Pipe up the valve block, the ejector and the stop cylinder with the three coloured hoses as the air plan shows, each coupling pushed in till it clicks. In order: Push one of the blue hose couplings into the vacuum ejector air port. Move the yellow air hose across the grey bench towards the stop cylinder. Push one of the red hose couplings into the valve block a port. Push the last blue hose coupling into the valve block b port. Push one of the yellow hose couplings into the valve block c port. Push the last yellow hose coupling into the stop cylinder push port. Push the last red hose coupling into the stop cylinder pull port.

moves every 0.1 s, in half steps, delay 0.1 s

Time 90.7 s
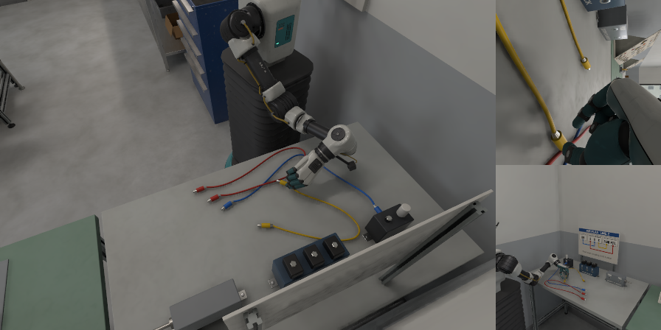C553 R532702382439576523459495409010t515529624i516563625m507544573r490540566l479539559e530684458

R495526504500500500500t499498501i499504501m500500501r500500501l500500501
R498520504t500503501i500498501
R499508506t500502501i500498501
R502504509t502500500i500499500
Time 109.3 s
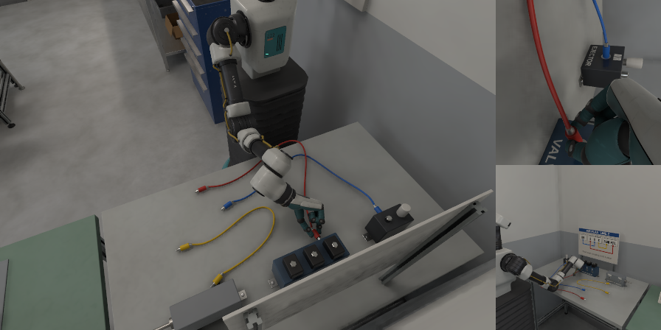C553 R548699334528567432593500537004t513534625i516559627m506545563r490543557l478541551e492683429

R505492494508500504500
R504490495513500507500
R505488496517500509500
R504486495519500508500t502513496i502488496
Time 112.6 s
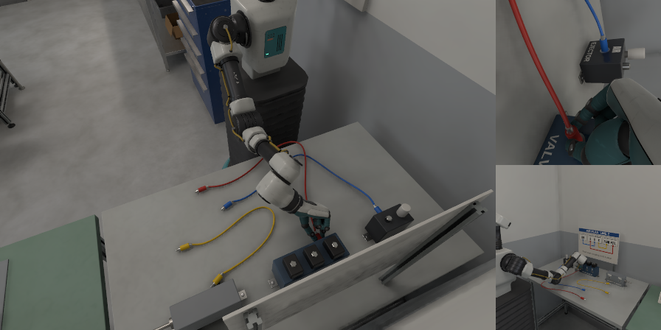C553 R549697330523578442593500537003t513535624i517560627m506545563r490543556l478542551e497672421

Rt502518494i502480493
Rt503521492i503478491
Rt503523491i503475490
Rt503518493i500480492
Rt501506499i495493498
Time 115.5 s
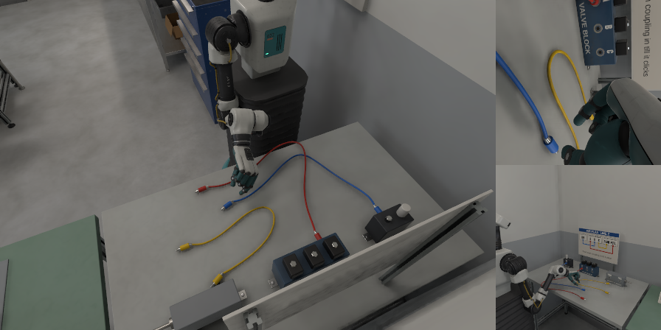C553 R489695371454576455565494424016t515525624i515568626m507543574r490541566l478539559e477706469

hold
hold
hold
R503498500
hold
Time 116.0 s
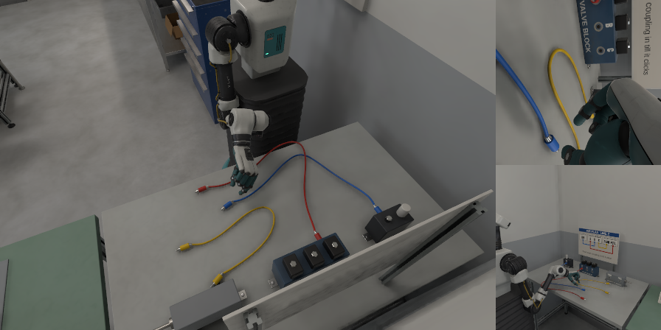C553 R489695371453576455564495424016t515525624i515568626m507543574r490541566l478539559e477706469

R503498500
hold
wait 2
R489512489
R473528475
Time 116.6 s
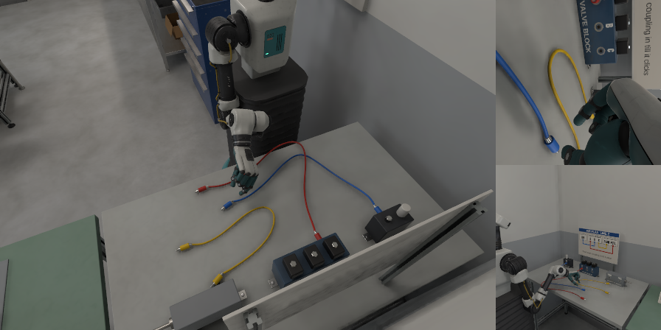C553 R489695371453576455564495424016t515525624i515568626m507543574r490541566l478539559e477706469

R464538467
R467536470502500499500
R480534480
R490532490
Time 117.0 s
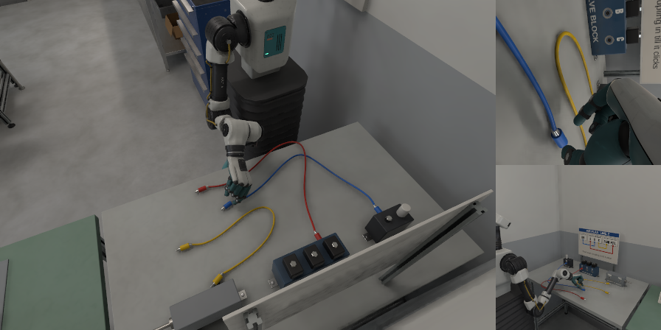C553 R483702365453577456564495423016t515525624i515568626m507543574r490541566l478539559e464704466

R499526498
R500518500
hold
hold
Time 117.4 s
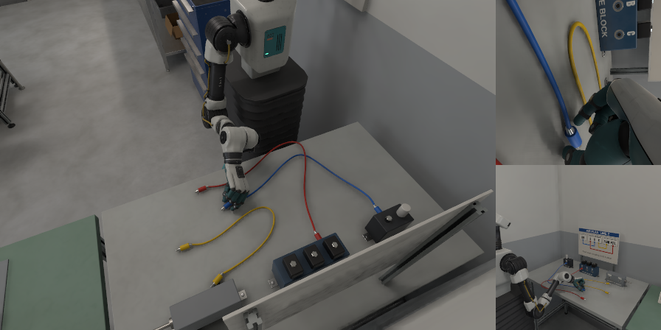C553 R481708363453577456564495424016t513525624i515568626m507543574r490541566l478539559e461704468

Rt504499501
Rt503503501i500494500
R500506500
Rt503505501i501493500
Rt503506500i501493500
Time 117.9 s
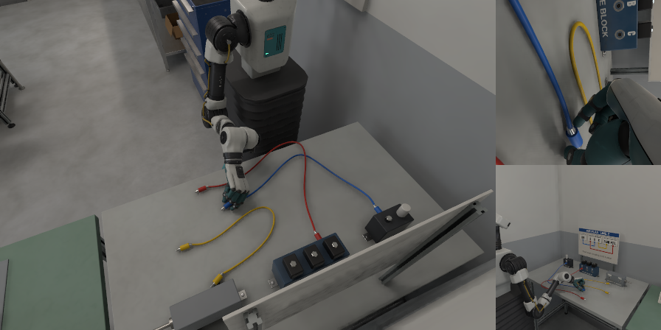C553 R481708363453576456564495424013t512527624i515565626m507543574r490541566l478539559e461704468

R500502500t504507500i501492500
R498496501t503508499i501491499
R500484503t503506500i502489499
R501472502t502502499i501494498
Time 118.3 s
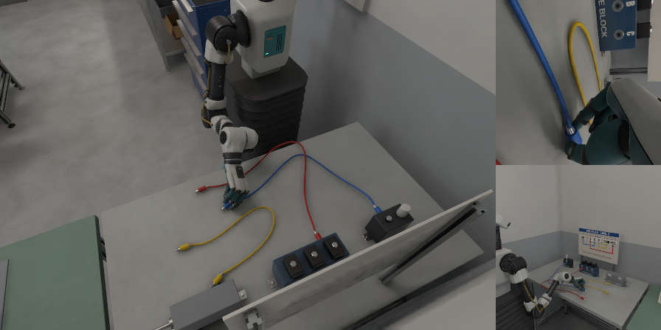C553 R481707363453577456564495424005t513532625i515560627m507544574r490541566l478539559e460704468

R503460500t502509497i502489496m500500499r500500499l501500499
R501456502t501515495i502485494m500500497r500500497l501500497
R502464503t501512497i501491497
Rt501511497m500500497r500500497
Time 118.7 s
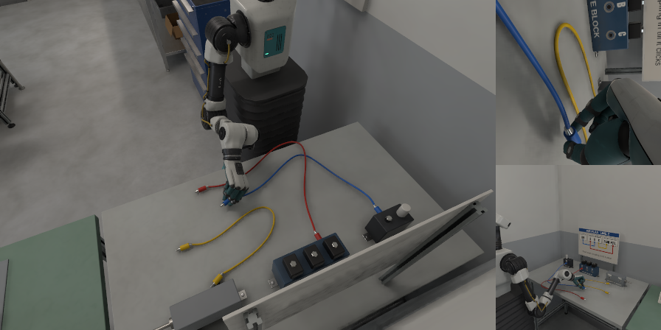C553 R481701363453577456564495424004t514532625i516557626m507544573r490541565l479539558e460703464

R501492502m500500497r500500497l501501498
R501496502t501510497m500500497l501501498
Rm500500497r500500497l500500498
Rm500500497r500500497l500500498
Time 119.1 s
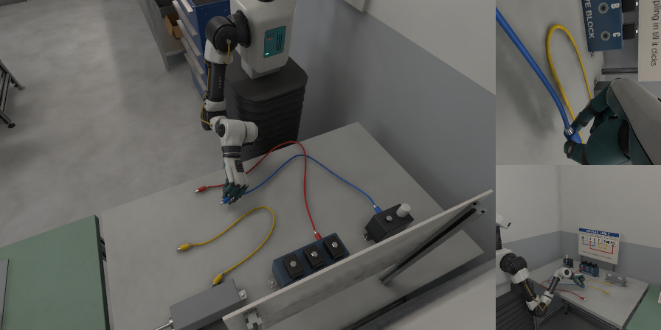C553 R481699363453577456564495424004t514532625i516558626m507544569r490541561l479540555e461703463

hold
R503496500m500500497r500501498l500501498
R514492495500492503500
R527486486501482504500
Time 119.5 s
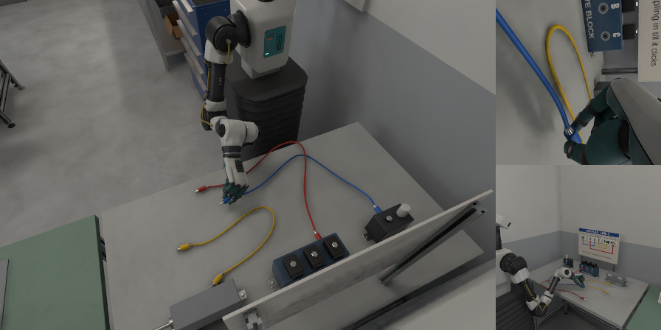C553 R481699363453577456565495424004t514532624i516558626m507544566r490541558l479540553e461703463

R542480475503472508500m500501498r500501499l500501499
R552476470503464508500
R559476465502460509500
R559476465502458509500t501512496i502489496r499501499
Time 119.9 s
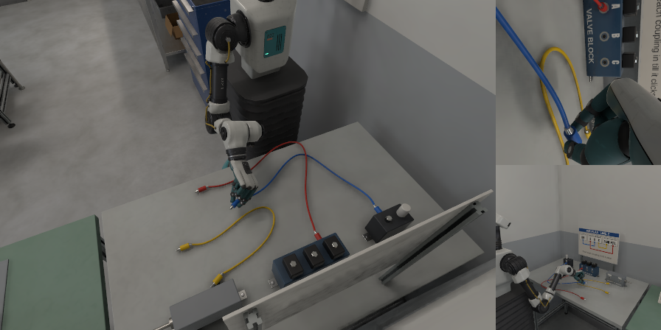C553 R490696357460575448579500439004t514532624i516558626m507545564r490542557l478541551e466702457

R559482465503458510500t500514496i502487496
R560486466500458510500t501515496i503485495
R560490466500458510500t501517495i503483494m500500499r500501499
R558492467500458510500t502518494i503481493
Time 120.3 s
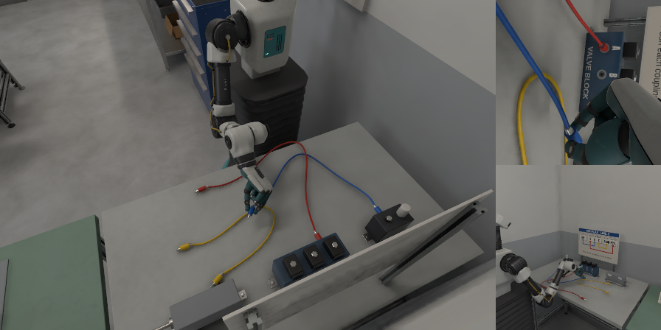C553 R503693349471573438593507464004t513533624i516558626m507545563r490543557l478541551e473698448

R557494469499458508500i503480492
R555500470499458508500t503518494
R554502468497458510500
R554504468496460508500
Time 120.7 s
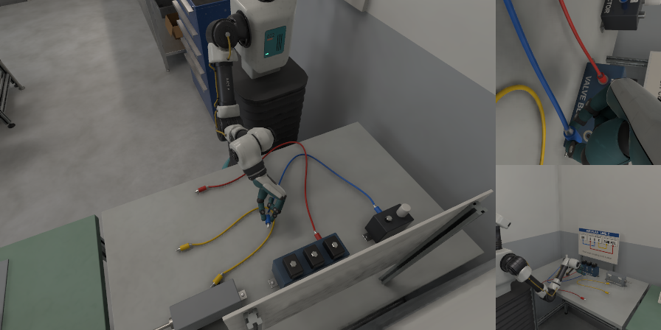C553 R515693342485572432599514493003t513533624i519558626m507545563r490543556l478541551e479694440

R554508471496460508500
R552512472496460508500
R547514476496462508500t505518494i500481492
R541514478495466506500
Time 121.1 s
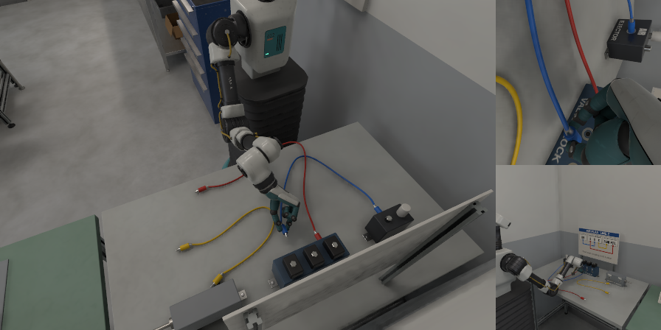C553 R526696335500569428596521520003t512534624i519558626m507545563r490543556l478541551e485688433

R530510487496474505500
R521506491497482502500t504513496i502486495
Rt503511497i502488496
R504498502t502509497i502491497
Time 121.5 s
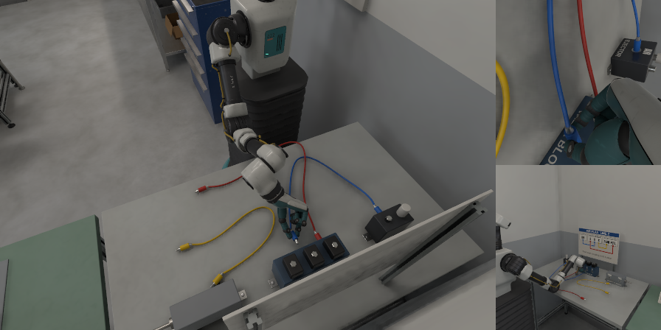C553 R532698332511568427590524535004t515533624i516558626m507545563r490543556l478541551e489683428

hold
Rt500510497m500500501
Ri501490497
hold
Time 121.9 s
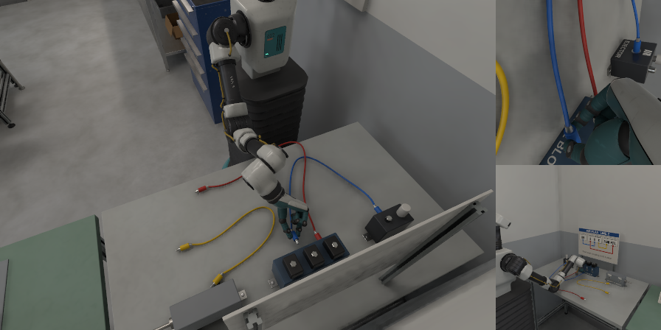C553 R532698332511568427590524535004t515533624i516559626m507545563r490543556l478541551e489683428

hold
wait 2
R501496502
hold
hold
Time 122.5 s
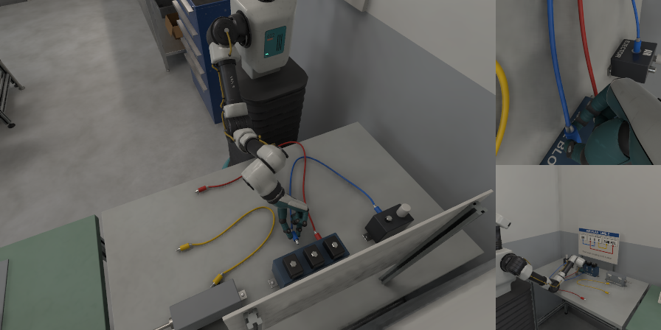C553 R532698332511568427590524535004t515533624i516559626m507545563r490543556l478541551e489683428

hold
R505496491500492500500
R510496480500486500500t500509498r500499500
R508494478498486501500
R506496485500490500500
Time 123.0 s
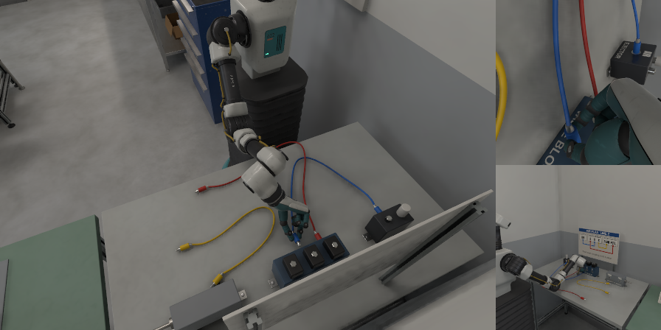C553 R533698330514568428589524540004t515533624i516559626m507545563r490543556l478541551e489680426

R504496492500494500500
R505494494
R506496495
R506494495t499509497
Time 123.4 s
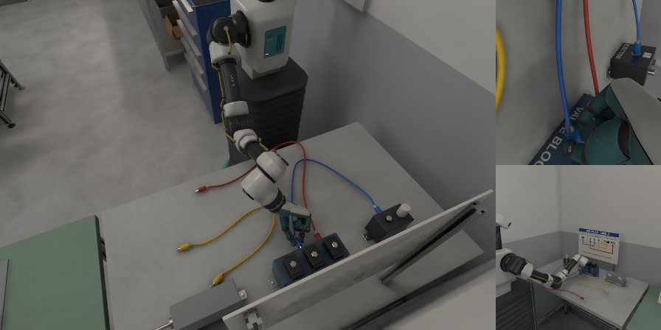C553 R534699327517568429587524544004t515533624i516559626m507545563r490542557l478541551e490677423

R507494492505500504500t498511497i502487496
R505492491512500506500t498512496i503485495r500501499
R505488491519500508500t499514496i503484494m500500499
R505488494519500508500t500516495i503483494
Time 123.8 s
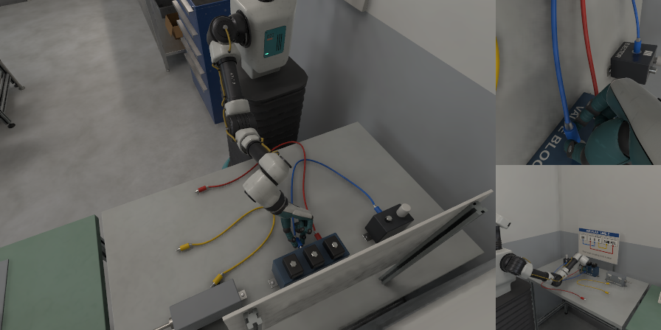C553 R535698325516571432586524545003t514533624i516558626m507545563r490543556l478541551e492673420

R505488496t500517494i502483493
R503494500504500502500i502482493
hold
hold
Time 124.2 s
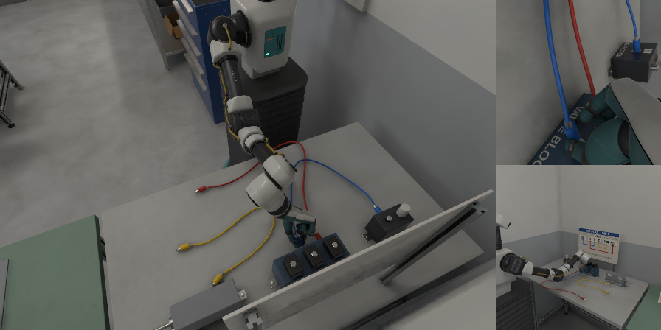C553 R536697325513577438585523547001t514535624i517556626m507545563r490543556l478541551e495666416

hold
hold
hold
hold
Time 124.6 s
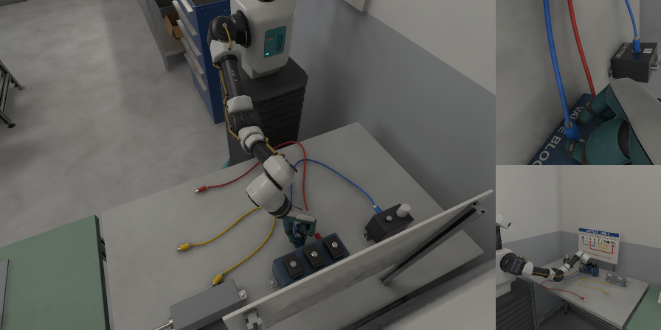C553 R536697325513578438585523547001t513535624i516557626m507545563r490543556l478541551e495666416

hold
hold
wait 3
R499494506
R497494512
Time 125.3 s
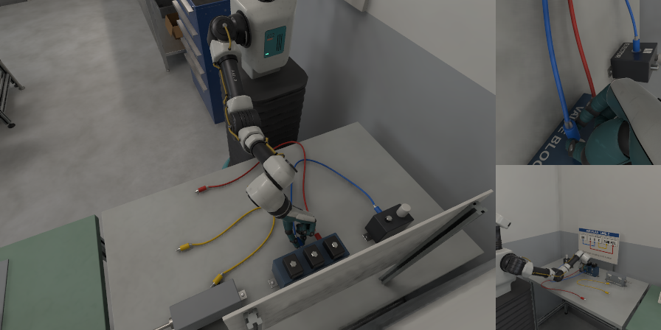C553 R536697325513578438585523547001t513535624i516557626m507545563r490543556l478541551e495666416

R495496516
R494498515t503510497i502487495
R496496511t504506499i501491497
hold
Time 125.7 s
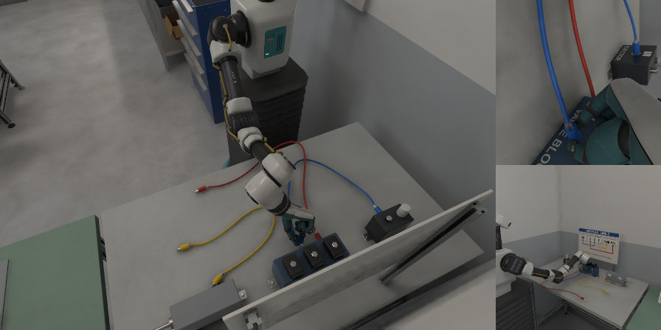C553 R535697327513577438585523547000t511535623i516556626m507545563r490543556l478541551e494669418

Ri501492497m500500501
Rt502509497
hold
hold
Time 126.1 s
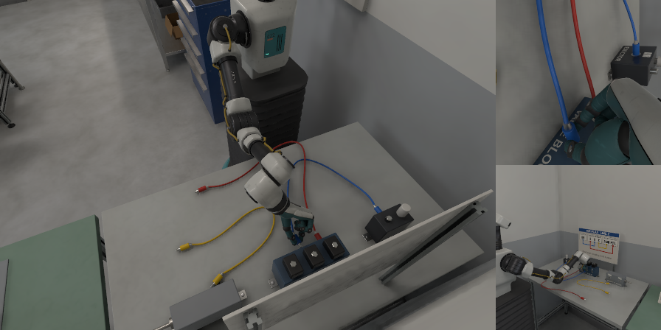C553 R535697327513577438585523547003t514533624i516557626m507545563r490543556l478541551e494670418

hold
hold
hold
hold
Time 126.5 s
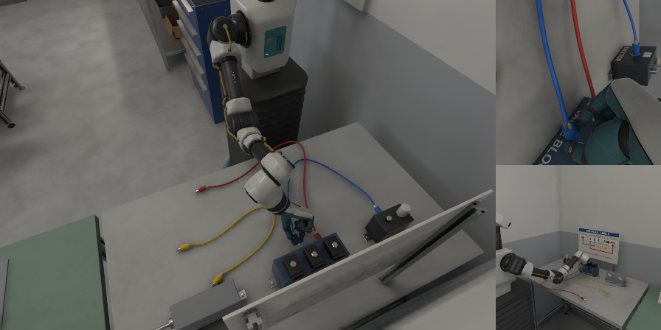C553 R535697327513577438585523547004t514533624i516558626m507545563r490543556l478541551e494670418

hold
hold
hold
R505496494
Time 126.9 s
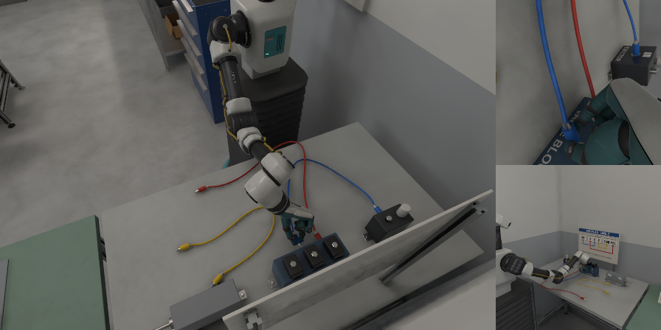C553 R535697327513577438585523547004t514532624i516558626m507545563r490543556l478541551e494670418

R507496487
R509496485
R505496491
R505496494
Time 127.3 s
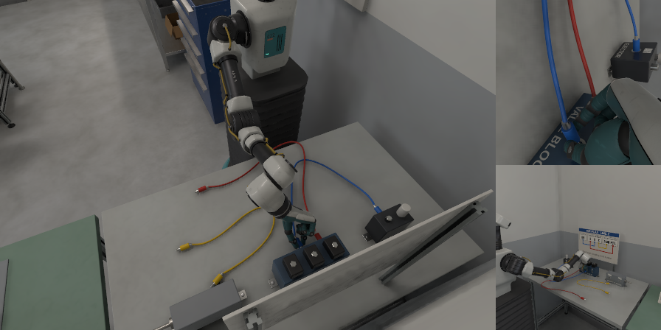C553 R536697324513578438585523547004t514532624i516558626m507545564r490543556l478541551e495666416

R505496494497500500500
Rt499511497i502488496
R505496496t499513497i502486496
Rt498514496i502485495m500500499
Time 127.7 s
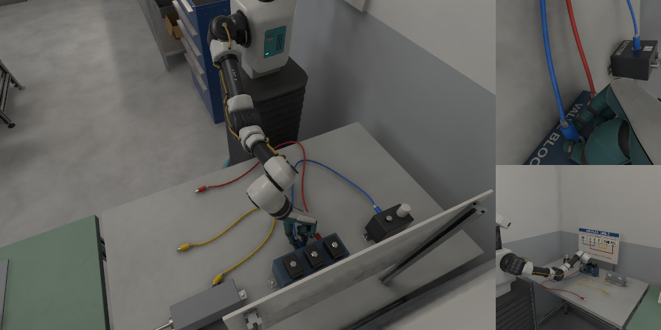C553 R536697323513577438585523547004t515533624i516558626m507545564r490543556l478541551e496665416

Rt499516495i503483494
Rt499518494i503481493
Ri503480492
R502496499t500525490i504473488
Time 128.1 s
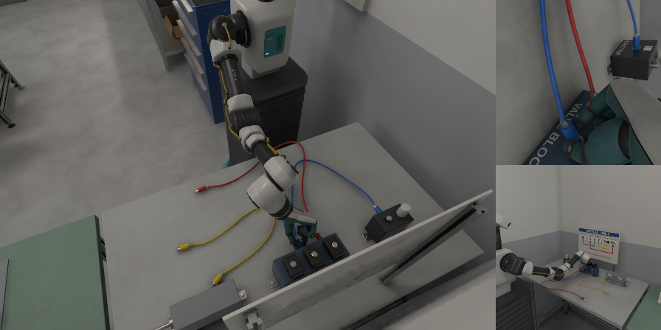C553 R536697323513577438585523547003t515533624i516558626m507545563r490543556l478541551e496664416

R502494496t500527489i505472487
R502492493
R503494490i505471486
R503494490
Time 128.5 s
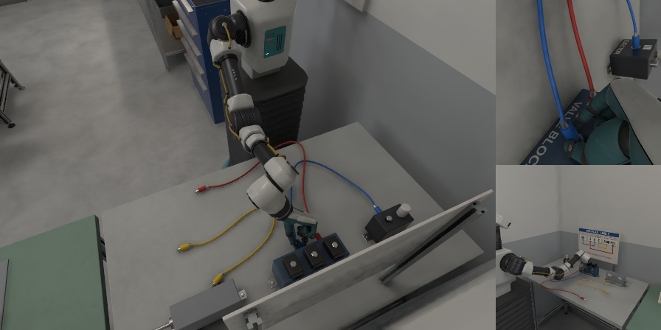C553 R536697323513577438585523547003t515534624i517558626m507545563r490543556l478541551e496664415

R504494489
R506496485
R508496484
R507496482t503526489
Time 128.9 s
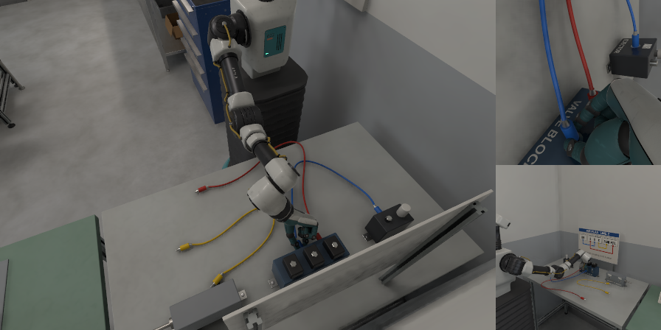C553 R537697322513578438585523547002t516534624i516558626m507545563r490543556l478541551e497661414

R508496481
R507498482
R505498484
R505498486
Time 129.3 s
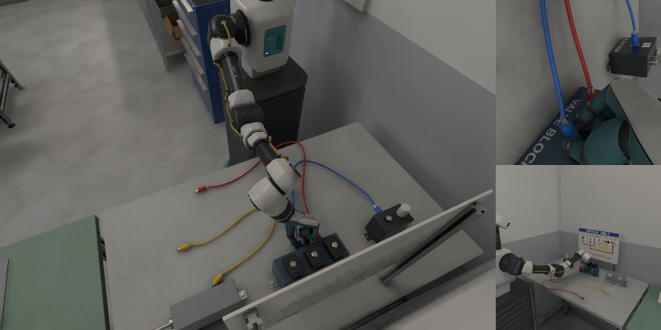C553 R537696321513578439585523548002t519535624i516559626m507545563r490543556l478541551e498659413

R503500490
R502500496
R501500502
R501500502
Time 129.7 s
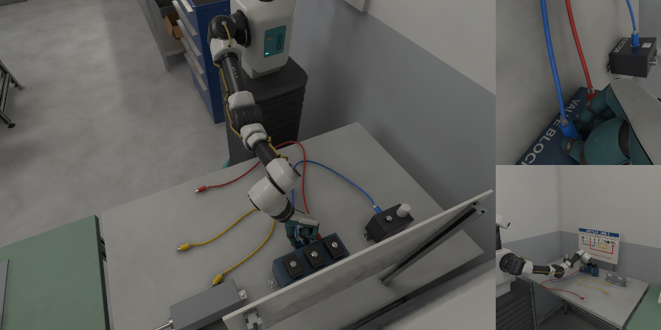C553 R537697321513577438585523547002t518535624i516558626m507545563r490543556l478541551e497660414

R501498502
hold
hold
R501498502
Rt500520493i504477491
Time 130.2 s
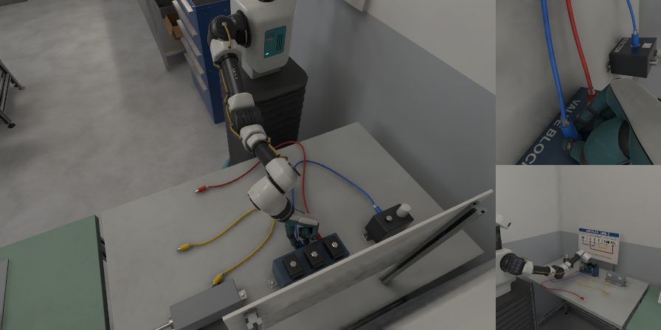C553 R537697322513577438585523547002t518534624i516558626m507545563r490543556l478541551e497662414

Rt500507498i501492498
Rt500499500i500501500
R501498502t500497500i500503500
Rt500495500i500505500
Rt498492500i499508499m500499505r500498503l500499502
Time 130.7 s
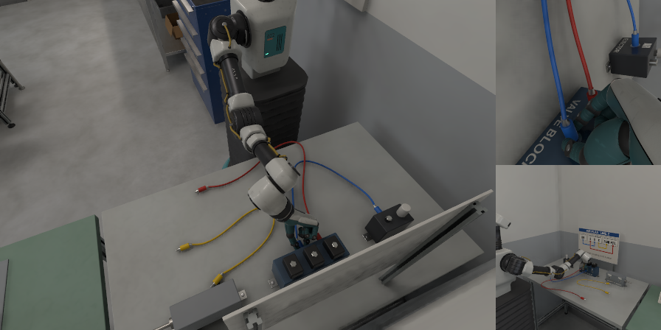C553 R537697322513577438585523547005t518533624i515561627m507545563r490543556l478541551e497662414

R501496504t497491500i499506499m500499504r500499503l500498505
Rt496492500i500502499m499499508r500498506l500499504
Rt495493501m499500504
Rm499501504l501500502
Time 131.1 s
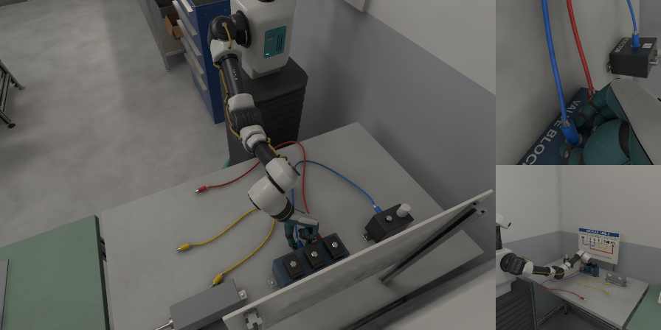C553 R537697322513577438585523547015t518526624i515567626m507544567r490542560l478540555e497663415

Rt495496501m500500502r500500502
Rm500500502r500500502l500500502
Rt495497500m500500502r500500502l500500502
Rt494497500m500500502r500500502
Rt494498500m500500502
Rr500499501l501500501
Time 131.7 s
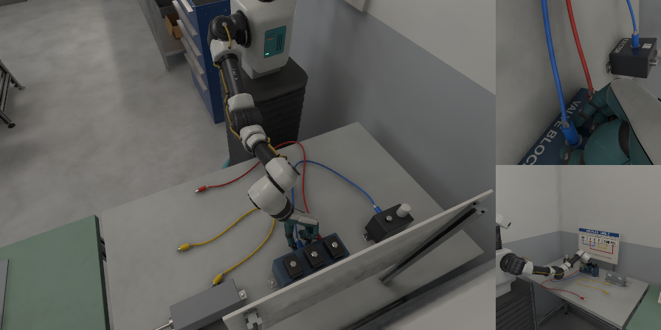C553 R537697322513577438585523547016t516525624i515567626m506544573r490541565l478540558e497663415

R500496503504502495500t494498500
R496496505511508484500
R492496509517512477500t494498500
R489498511519512472500t496499500
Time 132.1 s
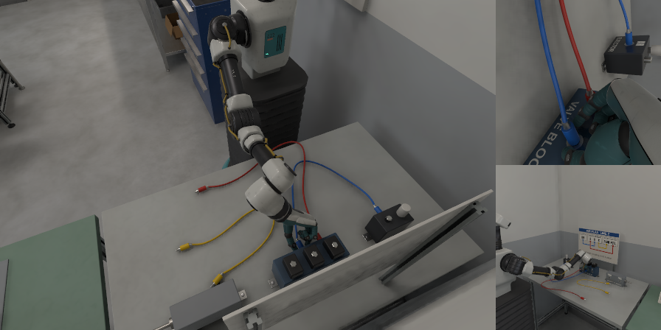C553 R536697323516579441588515545016t513524624i515567625m506544574r490540566l479540559e495663415

R491498512516508478500t501502500
R496498508509504488500t504504500
Rt504504500
Rt503503500
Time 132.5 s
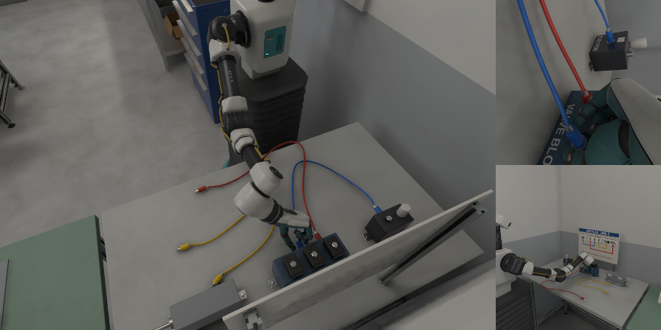C553 R535697324523582447591500541015t513526624i515567625m506544574r490540566l479540559e490665414

hold
Rt501505500i500495500
hold
Rt500504500i500495500
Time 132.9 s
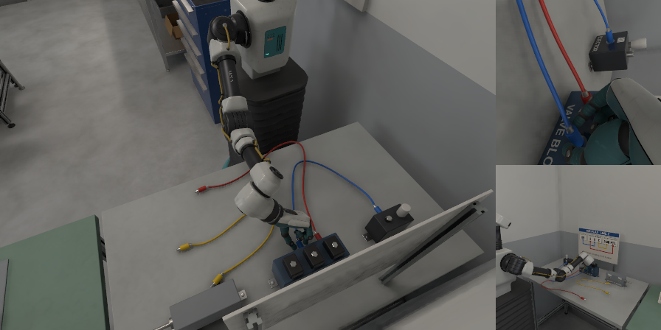C553 R535697324523582447591500541010t515530624i516564626m506544574r490540566l479540559e490665414

Rt500504500i500494500
Rt500504500
Rt500502500i500499500
Rt501509497i502489496m500500499r500501499
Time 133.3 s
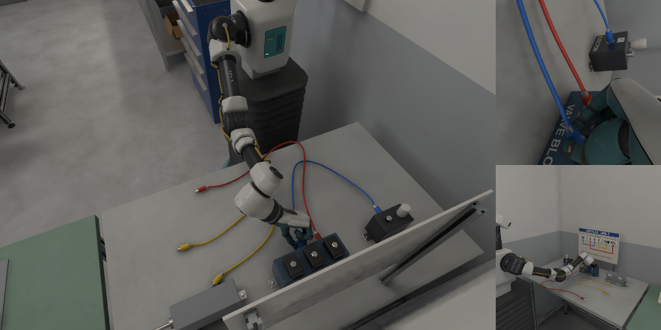C553 R535697324523582447591500541004t515533625i516560626m506544574r490540566l479540559e490665414

Rt502519493i504480492m500500497r500500497l500500497
Rt503526489i505473487
Rm500500497r500500497
Ri504473488m500500497r500500497l501500498
Rt503525489i504474488m500500497r500500497l501501498
Rm500500497r500500497l500501498
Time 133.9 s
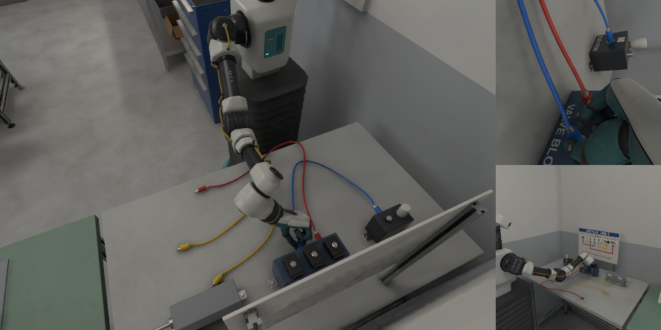C553 R535697324523582447591500541002t515534624i516559625m506544570r490540562l479540556e490665414

hold
Rm500500497r500501497l500500498
R501494504
R499492506
Rt503525490m500500497r499501499l500501498
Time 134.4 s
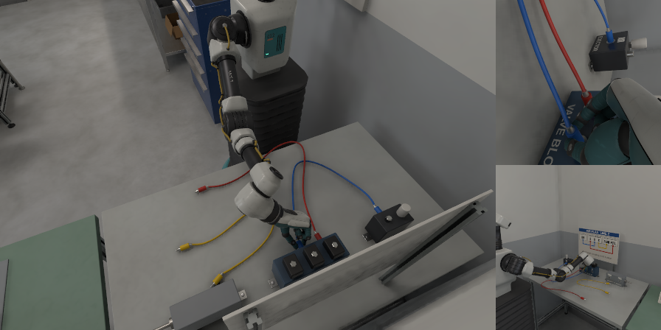C553 R535697324523582447591500541002t515535624i516559625m506544566r490541558l479541553e490665414

hold
hold
R498494504m500501499r500501499
R497492500
